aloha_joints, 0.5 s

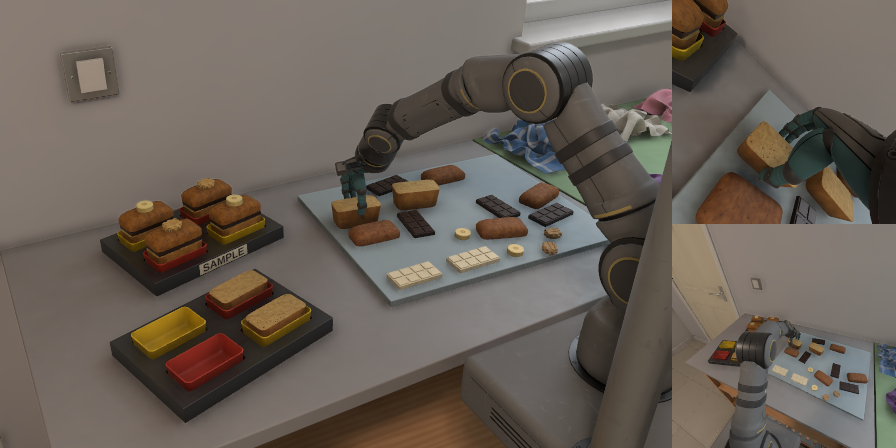R joints -16 37 -2 88 -33 24 50, 610 111 55, 0 0 -100, 99 -15 0, 49, tips 13 7 105, 18 69 105, 4 70 106. Torso joints 535. Base. Camera -397 692 693, 76 -41 -51, -47 -88 1
[-0.276, 0.650, -0.033, 1.532, -0.568, 0.419, 0.868, 0.61, 0.013, 0.007, 0.105, 0.018, 0.069, 0.105, 0.004, 0.070, 0.106, 0.535, 0.000, 0.000, 0.000]

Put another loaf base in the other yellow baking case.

[-0.278, 0.654, -0.036, 1.533, -0.569, 0.414, 0.872, 0.34, 0.013, 0.015, 0.104, 0.018, 0.062, 0.104, 0.004, 0.064, 0.105, 0.535, 0.000, 0.000, 0.000]
